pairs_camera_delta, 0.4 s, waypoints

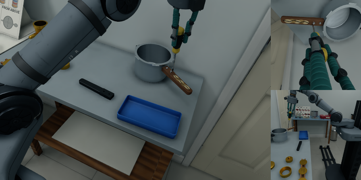R 143 -173 672, 4 57 82, -98 -12 13, 31. Base. Camera 592, 10 -71 -69

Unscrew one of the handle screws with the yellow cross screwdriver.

position x=-1 y=+2 z=+2 rotation rx=+1.6 ry=+23.3 rz=+33.6 grip=-31 | base forward=+0 left=+0 turn_left=+0.0
